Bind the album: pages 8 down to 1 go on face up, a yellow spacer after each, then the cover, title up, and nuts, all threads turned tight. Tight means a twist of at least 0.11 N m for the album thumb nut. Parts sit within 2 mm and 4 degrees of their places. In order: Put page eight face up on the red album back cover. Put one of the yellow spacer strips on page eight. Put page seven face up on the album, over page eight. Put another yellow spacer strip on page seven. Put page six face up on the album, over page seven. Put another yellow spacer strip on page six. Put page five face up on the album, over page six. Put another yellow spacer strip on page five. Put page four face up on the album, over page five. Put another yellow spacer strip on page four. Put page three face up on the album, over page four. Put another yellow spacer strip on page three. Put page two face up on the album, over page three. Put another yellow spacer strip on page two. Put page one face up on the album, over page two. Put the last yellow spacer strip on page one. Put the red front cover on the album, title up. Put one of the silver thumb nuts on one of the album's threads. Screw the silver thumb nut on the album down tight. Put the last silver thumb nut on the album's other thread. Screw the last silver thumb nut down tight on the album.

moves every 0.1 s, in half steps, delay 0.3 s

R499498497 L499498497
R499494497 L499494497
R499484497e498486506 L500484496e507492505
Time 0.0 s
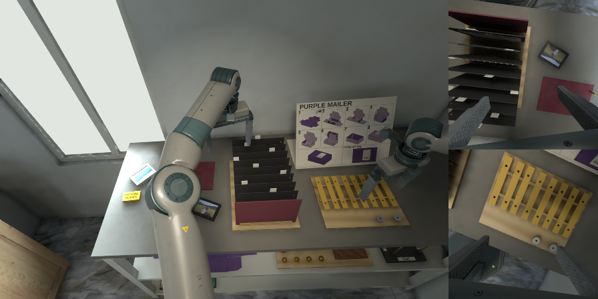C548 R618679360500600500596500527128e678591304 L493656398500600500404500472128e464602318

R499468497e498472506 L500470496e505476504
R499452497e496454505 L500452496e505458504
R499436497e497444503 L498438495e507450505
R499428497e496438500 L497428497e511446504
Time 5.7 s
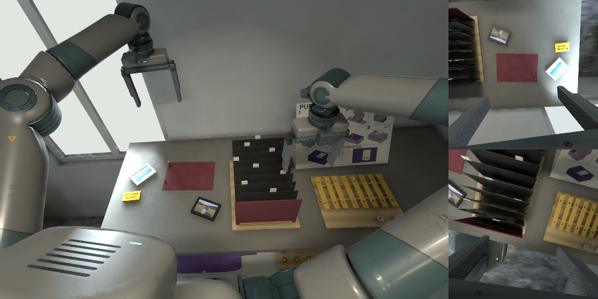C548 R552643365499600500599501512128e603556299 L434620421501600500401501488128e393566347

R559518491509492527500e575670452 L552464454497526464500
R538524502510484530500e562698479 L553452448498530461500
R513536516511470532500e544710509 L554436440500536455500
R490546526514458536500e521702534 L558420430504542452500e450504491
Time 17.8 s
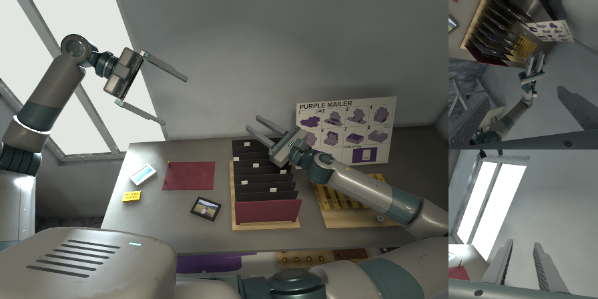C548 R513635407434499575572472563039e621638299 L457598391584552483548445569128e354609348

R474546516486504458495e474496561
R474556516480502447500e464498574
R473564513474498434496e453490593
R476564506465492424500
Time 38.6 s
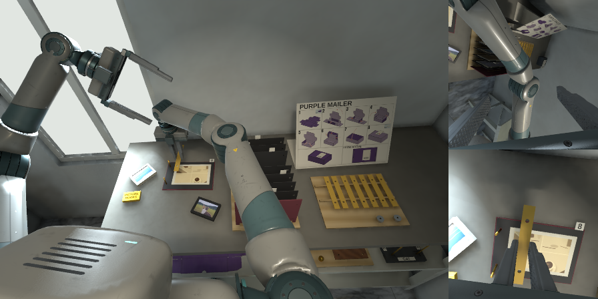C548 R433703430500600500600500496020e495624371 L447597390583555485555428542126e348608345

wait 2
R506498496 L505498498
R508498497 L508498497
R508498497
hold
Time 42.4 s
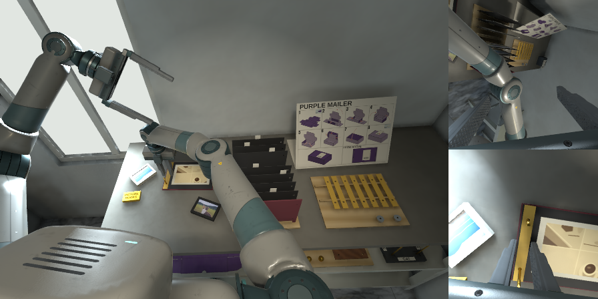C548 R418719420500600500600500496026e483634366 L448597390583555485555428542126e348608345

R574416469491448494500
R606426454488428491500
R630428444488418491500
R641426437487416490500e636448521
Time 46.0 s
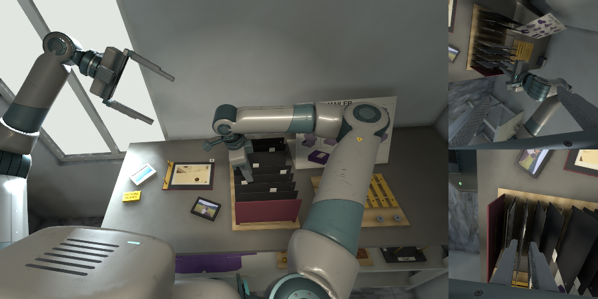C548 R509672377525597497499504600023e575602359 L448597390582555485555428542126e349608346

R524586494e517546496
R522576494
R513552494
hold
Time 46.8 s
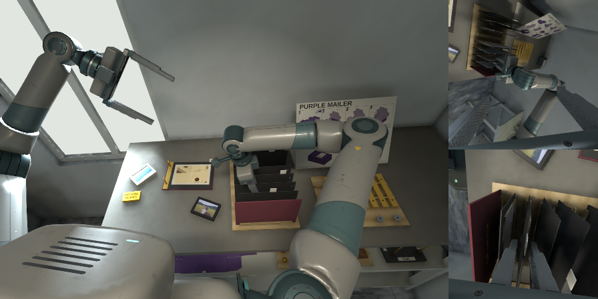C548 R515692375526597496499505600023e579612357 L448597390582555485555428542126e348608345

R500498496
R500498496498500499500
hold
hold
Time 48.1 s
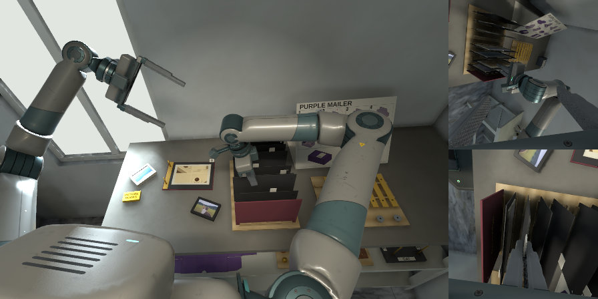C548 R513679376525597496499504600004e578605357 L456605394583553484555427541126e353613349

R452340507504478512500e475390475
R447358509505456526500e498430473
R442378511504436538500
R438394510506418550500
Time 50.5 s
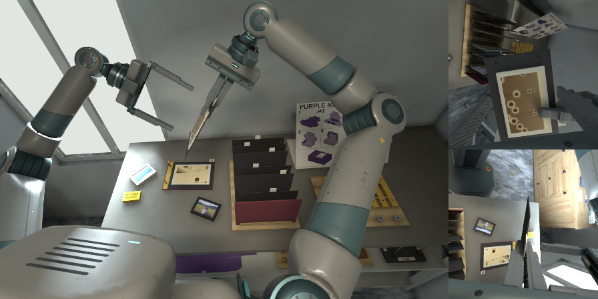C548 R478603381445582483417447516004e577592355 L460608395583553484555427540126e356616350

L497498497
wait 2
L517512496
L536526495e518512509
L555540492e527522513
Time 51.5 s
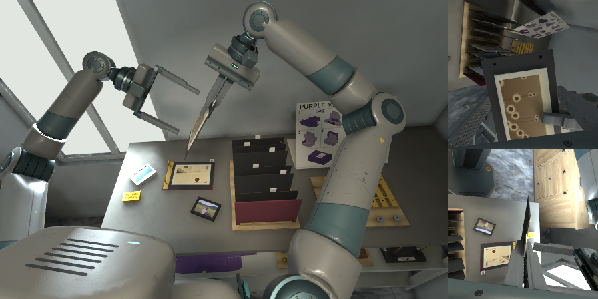C548 R478603381445582483417447517004e577592355 L465612394583553484555427540126e357617350

hold
hold
L500500496500500500475
hold
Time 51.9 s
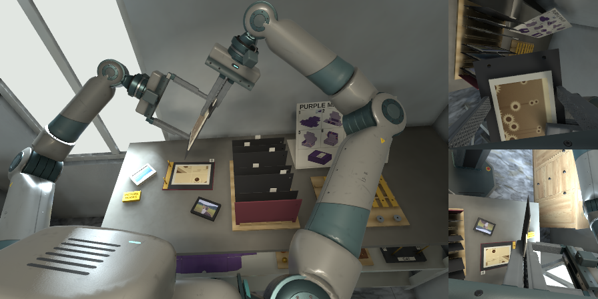C548 R478603381445582483417447517004e577592355 L472617393583553484555427540126e360620352

hold
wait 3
R497498497502500501522
hold
hold
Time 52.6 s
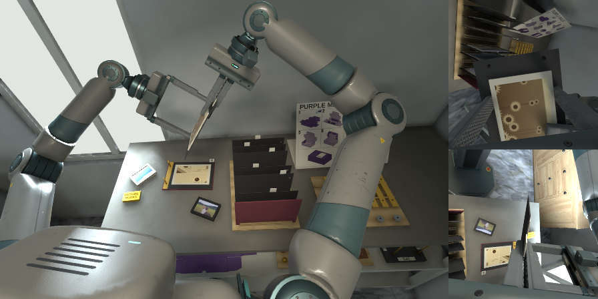C548 R478603381445582483417447517004e577592355 L472617393584553484554426541114e360620352

L499496497
R509486499 L491508496
R524464505 L478530496499498502500
R552450514496514499500 L463562502496488511500
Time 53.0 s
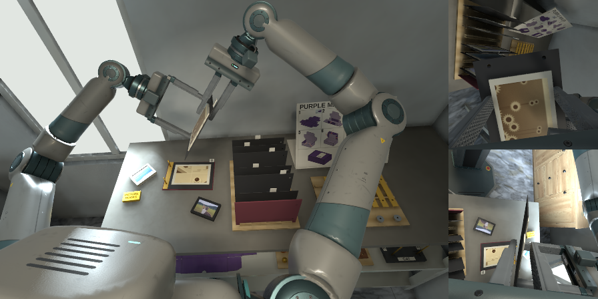C548 R478603381445582484417447517026e577592355 L472617393583553484555427540114e360620352

R583450524489536496500e542476465 L453596516489474523500e462514483
R612474531481566493500 L448624533483456538500e465494484
R634510536472590489500 L447642548478444551500e475476488
R643546535468606488500e571506446 L446652556474434561500e496464499
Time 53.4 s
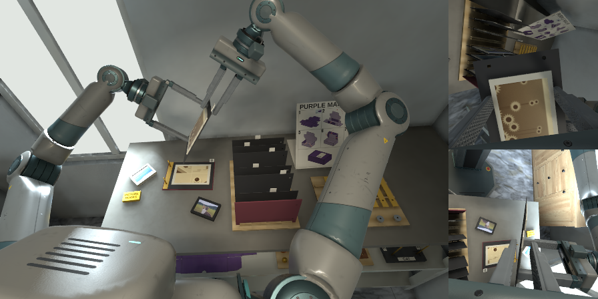C548 R482598382444582485417447520026e578591354 L469623393582555486555429543114e358622351

R647576532467614487500e601530413 L442658561472430564500e518462509
R641598530467614487500e598538410 L436658563472428564500e538464519
R637610524468612488500 L433656562472428564500
R632618515470606488500 L432654557472428566500
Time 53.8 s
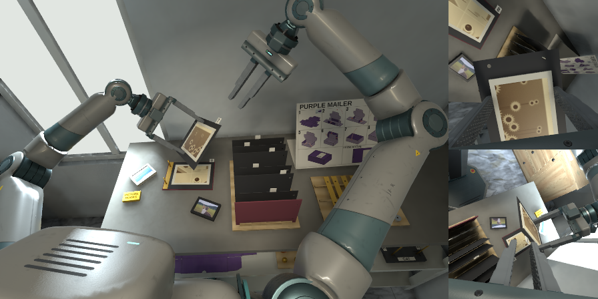C548 R502600388445584499434458562026e591590344 L461645401567575500555451567114e353620348

R629624512470600488500 L431652555474428567500
R626630509472596489500 L436646548476434561500
R622634507472592489500 L445636541479442554500e608520532
R620634502473590487500e525534463 L457624528484456541500e595532527
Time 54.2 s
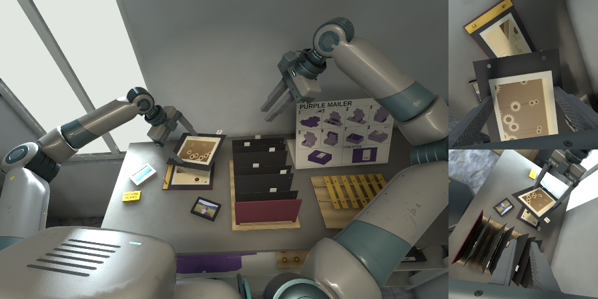C548 R524617392455588515481475595026e606596329 L451670411535593506536480591114e360615352

R616636500475588488500e533536449 L469610518489470528500
R614636495475586488500 L479596509495482517500
R612638493477586489500 L486582503
R611638490474586490500 L494562498
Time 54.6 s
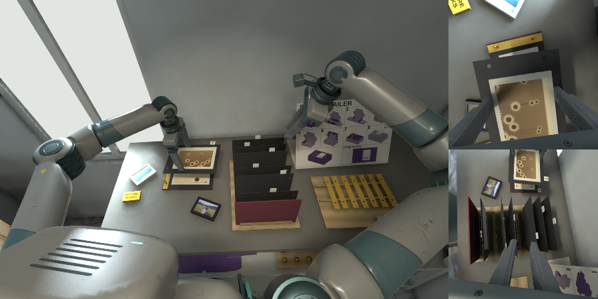C548 R546641393471594520535491593026e615605317 L443694418504600501508499600114e379619357

R611640490474588490500 L496538499
R610640488474588490500
R610640483475588488500 L499504497500500500500
R609638480477582489500
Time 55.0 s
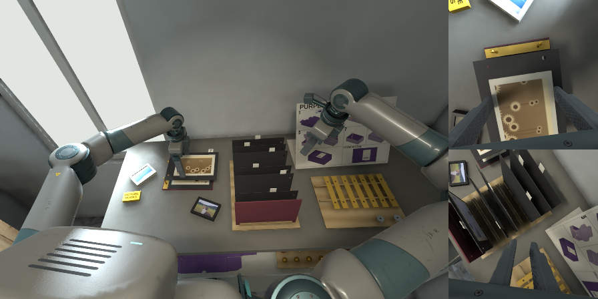C548 R564664392485597516573500568026e619611310 L441706418500600500505500600114e382625358

R608638478478576489500
R603638478482564491500e502524501
R597636478486554492500e499522502
R579624480490540494500e497520507
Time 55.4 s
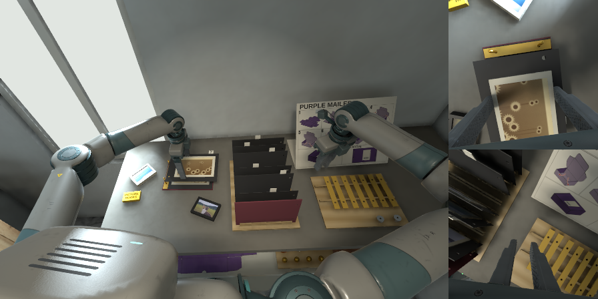C548 R579683390494599508594503533026e620615308 L441706418500600500505500600114e382626358

R552606484
R526576489497512497500
R509544495
hold
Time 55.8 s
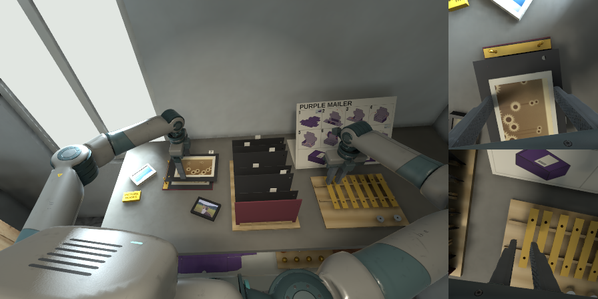C548 R595707387499600500600501503026e620619307 L441706418500600500505500600114e382626358

hold
hold
hold
hold
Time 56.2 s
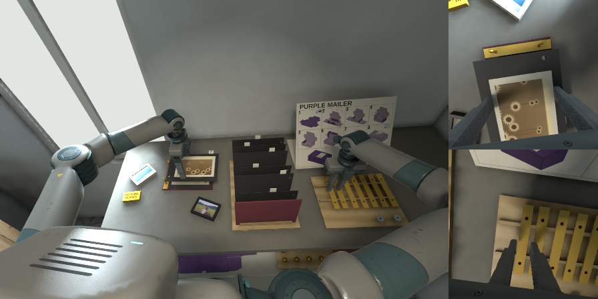C548 R596713387500600500600500501026e620620308 L441706418500600500505500600114e382626358

hold
R498494499
hold
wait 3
R496512499 L477502499
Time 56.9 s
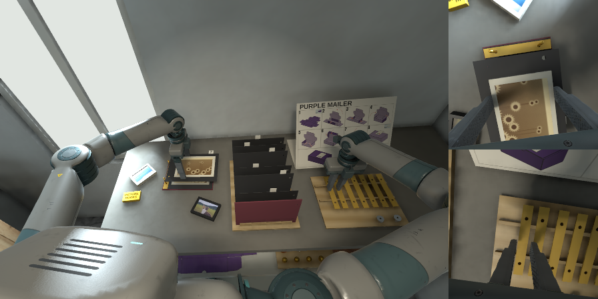C548 R596712387500600500600500501026e620620308 L441706418500600500505500600114e382626358

R496524499502500501500 L458506503501498503500
R496532499 L452510502
R496528499 L463510502
R496524499 L481510499
R499522497 L490512498
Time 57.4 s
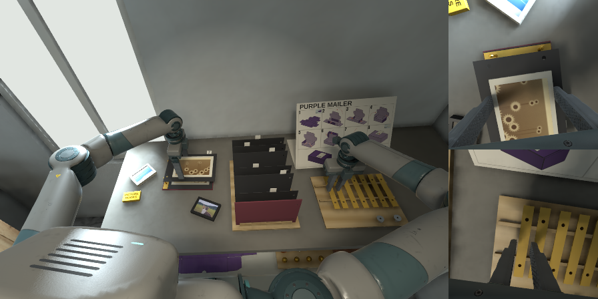C548 R596715387500600500600500501026e619621309 L438707419499600500504500600114e380626358

L497512497
L497516497
L499530497
R499506497500500500474 L499546497e514524501
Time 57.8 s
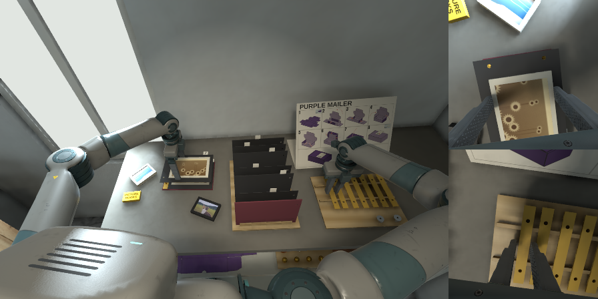C548 R595719387500600500600500501026e619622310 L434709419499600500504500600114e378627357

L498556499
L498554499
L501540498
hold
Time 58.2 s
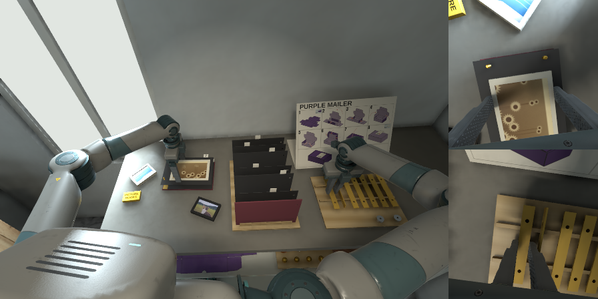C548 R596719387500600501600500501020e619622310 L434714419499600500504500600114e379630357

hold
hold
hold
hold
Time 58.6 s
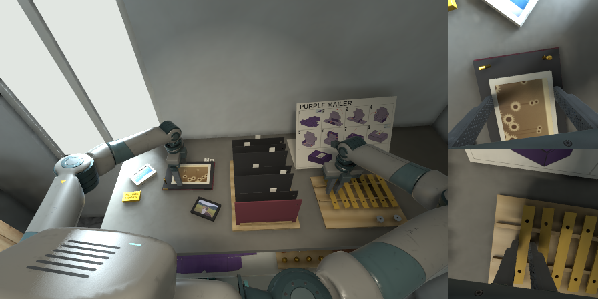C548 R596719387500600501600500501020e619622310 L434721419499600500504500600114e380633357

hold
hold
hold
L498498499
hold
hold
L500498500
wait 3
L499498497500500500510
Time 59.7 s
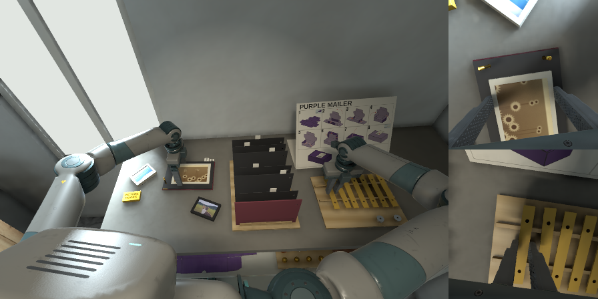C548 R596719387500600501600500501020e619622310 L434721420499600500504500600114e380634357

L499498497500500500509
hold
hold
hold
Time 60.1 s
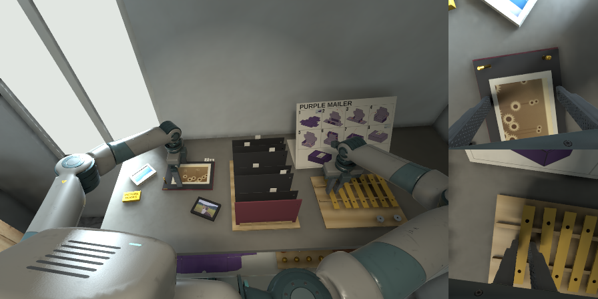C548 R596719387500600501600500501020e619622310 L434721420499600500504500600124e381634357

hold
R498478499 L499472497
R496452500 L499444497
R483416506 L499412497
R466390510 L498392495501502498500
R445372519500502500500 L502378490504510491500e470436499
R430362526 L505368483507520483500e446434490
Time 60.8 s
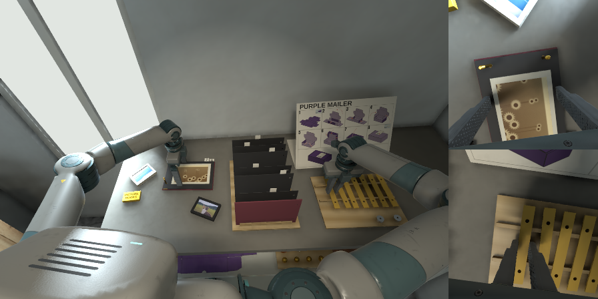C548 R596717387500600501600500501020e619622309 L435718420499600500504500600123e380632357

R411362534e474464554 L512358475511530472500e422438480
R398368535e465462568 L518348466514540465500e407446468
R387376537e456458579 L521338459517546457500e404454465
R376388537498502499500e448460587 L522334455518548455500e412464461
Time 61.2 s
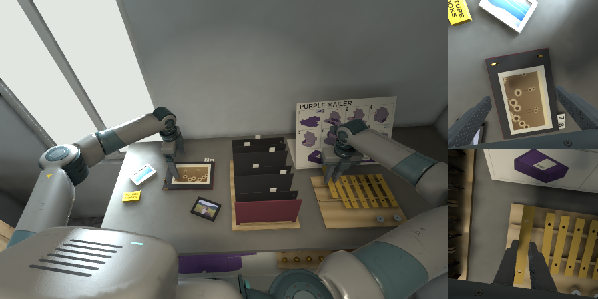C548 R589699390500600501600500501020e619618310 L435700419502600502508498600123e374622356

R367400538e440458592 L523334453518550453500e419472460
R360412539 L525332454518550453500
R354424539 L523332453518550453500
R347434539 L524332451518550453504
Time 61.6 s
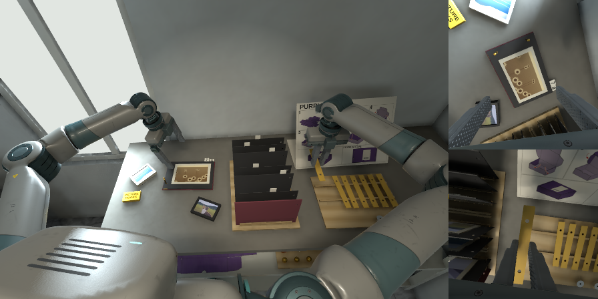C548 R570678397500600500600500500020e611610325 L439673413526596508531484594123e356613350

R343446537502502501500 L522330450518550455500e466492478
R339456538e398470595 L521330448518550455500e476492484
R336468539e390472594 L521330448518548455500e487490489
R335480538e381476591 L519328447518548453500e494494498
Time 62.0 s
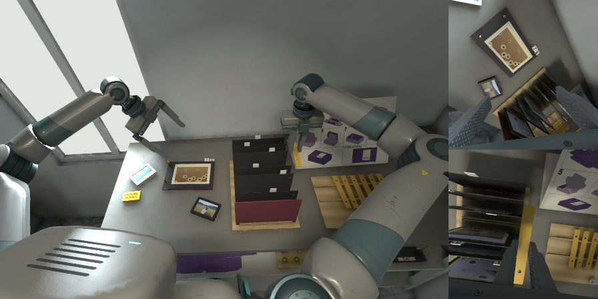C548 R547666404501600500600499499020e599605340 L442647406551586506549465580127e347610345

R333492537499502502500e373484588 L519332447518548453500e509494506
R333502535 L516338448518548455500e519492512
R335514536 L514362454517540464500
R336524534 L510392463512532470500
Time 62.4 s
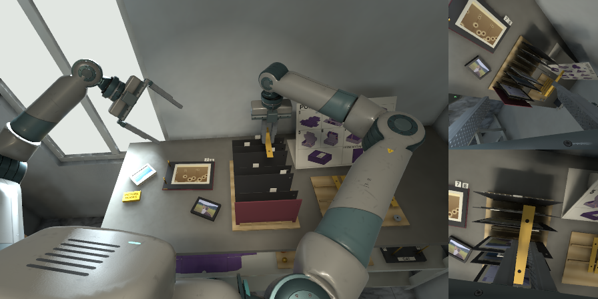C548 R525661410500600500600500499020e586601351 L445624399568573499556448564127e345609343

R339534531 L506432474507520481500
R340544529502502501500
R343554528e352530547
R345564527e349536539
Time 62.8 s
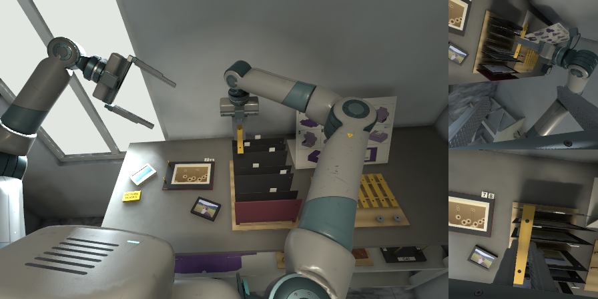C548 R500663417500600499600500498020e566600363 L447601392581558488556431546127e347607344

R350574525e348540531
R355584525
R362592523
R368600523
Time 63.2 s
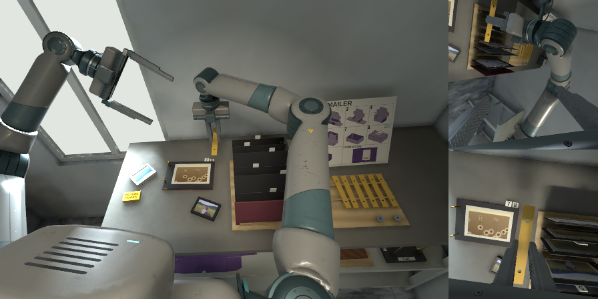C548 R475671422500600499600500497020e543604371 L448597391582554484555428542127e348607345

R376606520
R384606517
R404592514
R427572510
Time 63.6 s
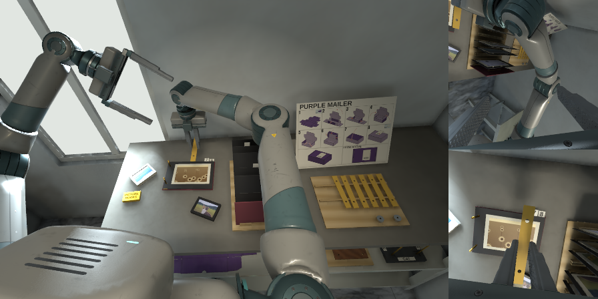C548 R450687427500600499600500497020e514615374 L448597391582554484555428542127e348607345

R457544505 L503498497
R482522502
R496508499502502501500
hold
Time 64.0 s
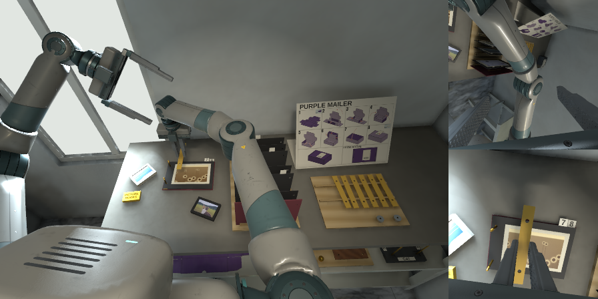C548 R435700429500600499600500497020e499623372 L447597391583554484555428542127e348607345

hold
hold
hold
hold
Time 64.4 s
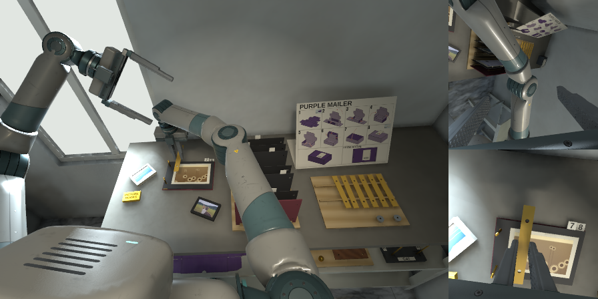C548 R433703430500600500600500496020e495625371 L448597390582554484555428542127e348607345

R505496498 L505498498
R508498497 L508498497
hold
hold
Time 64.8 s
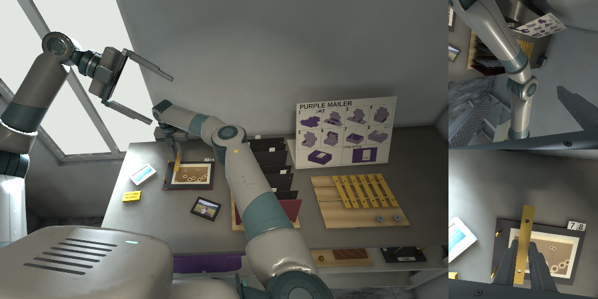C548 R433703430500600500600500496020e495625371 L447597391583554484555428542127e348607345

hold
hold
R484502485
R467508474e465502491
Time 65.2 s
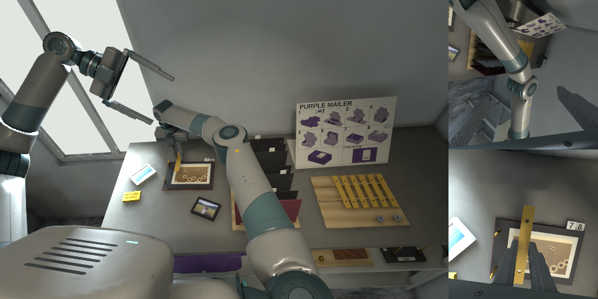C548 R433703430500600500600500496020e496625371 L448597390583554484555428542127e348607345

R447512460
R438514454
R437514452
R442516456502498501500
R457512466
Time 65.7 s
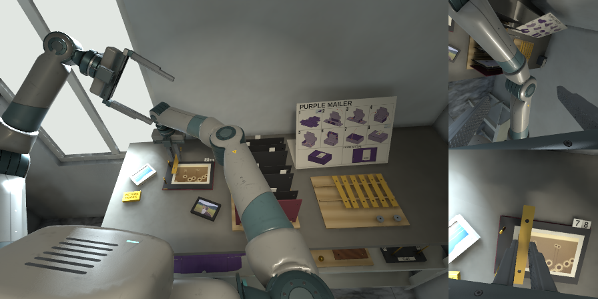C548 R429705427500600500600500496020e493625371 L448597390582554484555428542127e348607345

R474510479
R489510489
R498512493
R501512496
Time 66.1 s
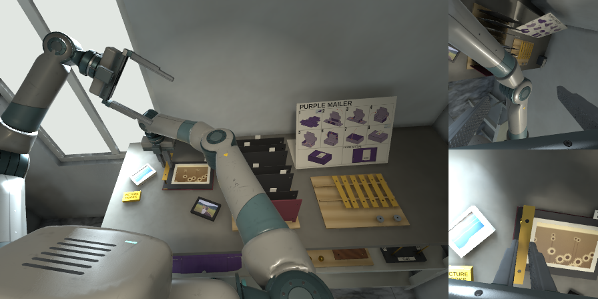C548 R419708420500600501600500496020e486627369 L448597390583554484555428542127e348607345

R503514497
R503526497
R503538497
R503550497
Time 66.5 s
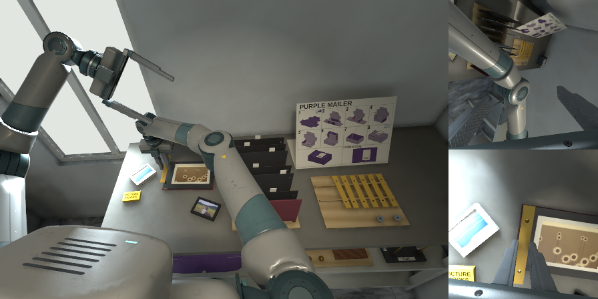C548 R418709420500600501600500497020e486628368 L448597390583554484555428542127e348607345

R501550496
R503538497
hold
R503506497
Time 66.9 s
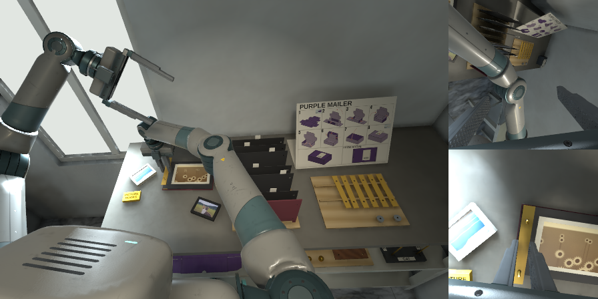C548 R418716420500600501600500497020e484633367 L448597390583554484555428542127e348607345

hold
hold
R501498496500500500510
R501498496500500500506
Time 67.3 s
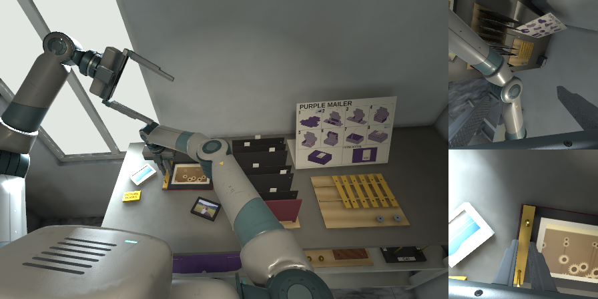C548 R418720420500600501600500497020e483635366 L448597390583554484555428542127e348607345

hold
hold
R503492497
R503470497
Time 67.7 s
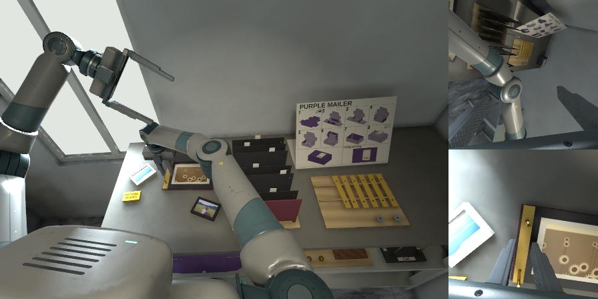C548 R418720420500600501600500497026e483635366 L448597390583554484555428542127e348607345

R505442498
R509414499500496500500e510448513
R520396499498488499500
R546392508495468496500
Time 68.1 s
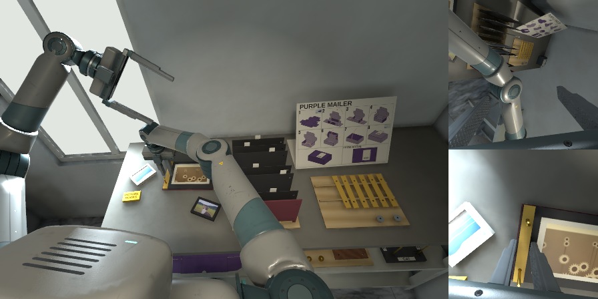C548 R418718420500600501600500497026e484633367 L448597390583554484555428542127e348607345

R577394511491446494500
R604392515488430493500
R619388515488422491500
R626382513488422491500e577434517
